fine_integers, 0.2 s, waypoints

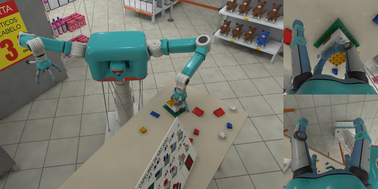R 327 -393 326, 0 0 -100, -70 71 0, 126, tips 0 -73 123, 72 0 123, 0 72 123, -72 0 123. L 360 413 68, 2 0 -100, 56 -83 1, 0, tips 0 4 110, 81 0 120, 0 -3 110, -78 0 121. Base. Camera 1345 169 1137, -71 -1 -70, 2 100 -3
32700,-39316,32585,11944,-29051,-75,12610,0,-7257,12321,7240,0,12327,0,7240,12327,-7240,0,12327,36031,41264,6828,29979,9237,312,0,0,441,10965,8109,0,11980,0,-302,11014,-7817,0,12098,0,0,0

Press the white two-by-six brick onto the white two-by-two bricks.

32650,-39343,32592,11985,-29041,-88,12610,0,-7253,12323,7235,0,12329,0,7235,12329,-7235,0,12329,36031,41264,8828,30085,9261,-36,53,0,945,10912,9175,0,11218,0,-751,10761,-8926,0,11387,-19,0,0
